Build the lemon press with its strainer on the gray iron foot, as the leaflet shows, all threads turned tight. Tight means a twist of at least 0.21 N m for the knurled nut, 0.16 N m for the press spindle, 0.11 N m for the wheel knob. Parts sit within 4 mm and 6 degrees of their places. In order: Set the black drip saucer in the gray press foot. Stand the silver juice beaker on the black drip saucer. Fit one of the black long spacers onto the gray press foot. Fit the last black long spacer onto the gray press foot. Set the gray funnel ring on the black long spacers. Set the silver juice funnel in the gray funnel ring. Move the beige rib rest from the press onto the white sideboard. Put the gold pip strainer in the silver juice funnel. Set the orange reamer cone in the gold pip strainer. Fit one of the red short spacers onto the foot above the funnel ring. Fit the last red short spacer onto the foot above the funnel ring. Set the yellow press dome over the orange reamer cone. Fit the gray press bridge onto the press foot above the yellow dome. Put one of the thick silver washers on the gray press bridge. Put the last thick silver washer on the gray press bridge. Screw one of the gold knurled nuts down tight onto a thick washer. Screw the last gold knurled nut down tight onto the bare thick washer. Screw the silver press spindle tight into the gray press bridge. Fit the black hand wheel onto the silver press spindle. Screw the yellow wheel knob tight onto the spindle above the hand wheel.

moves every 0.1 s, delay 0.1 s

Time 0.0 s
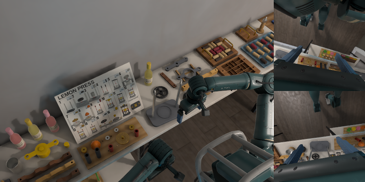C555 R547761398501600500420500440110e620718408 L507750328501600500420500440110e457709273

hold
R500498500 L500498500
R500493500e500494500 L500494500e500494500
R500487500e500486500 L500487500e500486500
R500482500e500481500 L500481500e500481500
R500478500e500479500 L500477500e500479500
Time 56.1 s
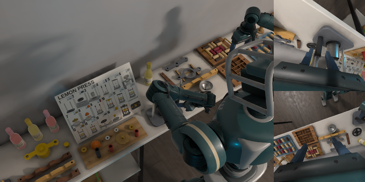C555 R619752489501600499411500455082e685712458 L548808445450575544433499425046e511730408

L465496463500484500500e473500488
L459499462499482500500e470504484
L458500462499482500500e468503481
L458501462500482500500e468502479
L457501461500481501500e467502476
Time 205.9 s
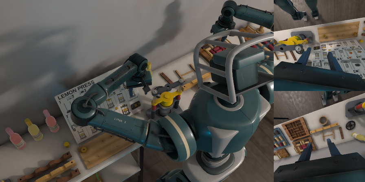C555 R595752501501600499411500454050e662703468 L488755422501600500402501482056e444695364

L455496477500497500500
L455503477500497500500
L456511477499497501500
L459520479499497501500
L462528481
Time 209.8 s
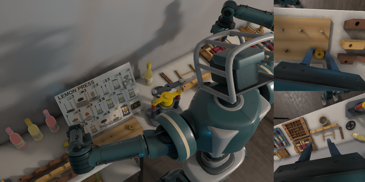C555 R595752500501600499411501454050e662703468 L420830384500600499406499466037e441724332

hold
hold
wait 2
L500491500
L501481501
L506472503
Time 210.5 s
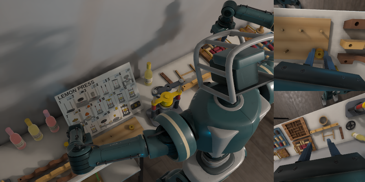C555 R595752501501600499411501454050e662703468 L419827384499600499406499466029e442723330

L514466507
L524463512
L533464517
L536465518
L537464518
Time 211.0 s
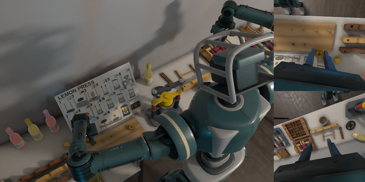C555 R595752500501600499411501454050e662703468 L429810389499600499406499465029e443719325

L536464518
L536464519
L537465519
L537465519e496489518
L536465519e496486523
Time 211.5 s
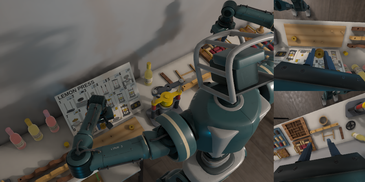C555 R595752500501600499411501454050e662703468 L451788401499600499406499465029e442715330

L537464519
L538465519
L538465520
L539469521
L541473521e503480540
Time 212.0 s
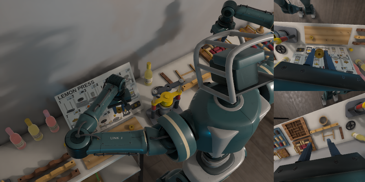C555 R595752500501600499411501454050e662703468 L472769413500600499406499465029e440707347

L544476522e507480545
L546480524e511480548
L546486524
L547489525
L549492525
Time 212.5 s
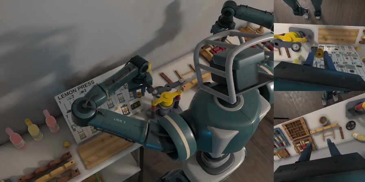C555 R595752500501600499411501454050e662703468 L496758426500600499406499465029e446697374

L549495524
L549496525e530489545
L549496525e533490542
L548495525e536493539
L548495524e538496536
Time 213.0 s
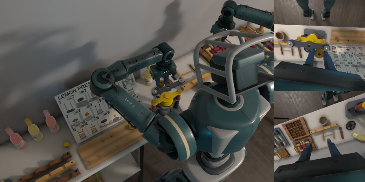C555 R595752501501600499411501454050e662703468 L520755438500600499406499465029e460692395

L546496523e539497532
L541498521e536499526
L527504514e524503517
L514510507e512505509
L504508503
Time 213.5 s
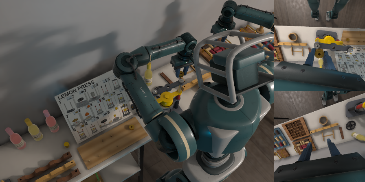C555 R596752501501600499411501454050e662703468 L543755450500600499406499465029e479692411

L501503501
hold
hold
hold
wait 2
L500506500
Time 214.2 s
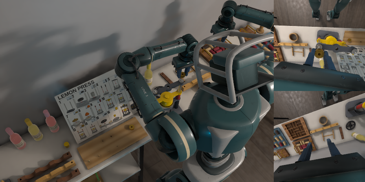C555 R595752501501600499411501454050e662703468 L544757451500600500406500465029e480693412

L500512499
L500514499
L500511500
L500510500
L500508500
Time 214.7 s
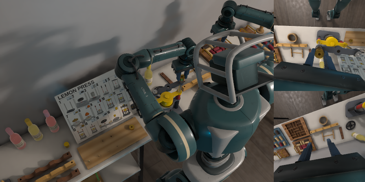C555 R595752500501600499411501454050e662703468 L544763451500600500406500465029e480696413

L500505500
hold
hold
L499501500500524500500
L499501500500548500500e497508501
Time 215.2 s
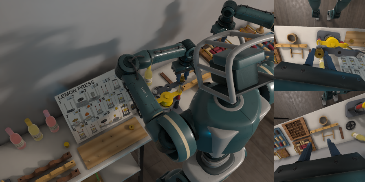C555 R595752500501600499411501454050e662703468 L544764450500600500402500478029e479697413

L499501500500558500500
L499501500500559500500e498507501
L499501501500560500500
L499501501500559500500
L499501501500558500500e499508501
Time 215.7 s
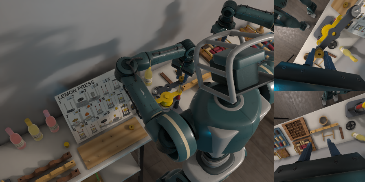C555 R595752500501600499411501454050e662703468 L544764450500600500427500569029e478701414

L499501501500559500500
L499501501500558500500
L499501501500557500500e500505501
L499501501500558500500
L499501501500558500500
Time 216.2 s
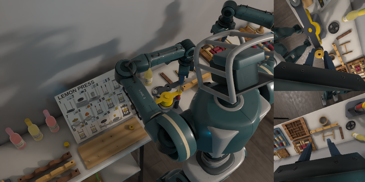C555 R595752500501600499411500454050e662703468 L544764451500600500539500592029e478705414

L499501501500557500500e499504500
L499501501500558500500
L499501501500558500500
L499501501500558500500e500506501
L499501501500558500500
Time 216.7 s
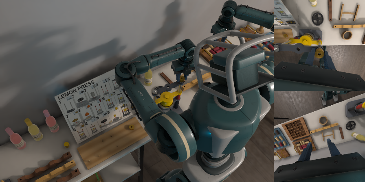C555 R595752500501600499411501454050e662703468 L544764451500600500598500519029e478708415

L499501501500558500500e499504500
L499501501500559500500
L499501501500555500500
L499501501500534500500
hold
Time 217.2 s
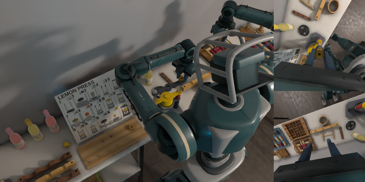C555 R595752500501600499411501454050e662703468 L544764451500600500565500424029e478711415

hold
L499501501500500500500
Le499496499
hold
hold
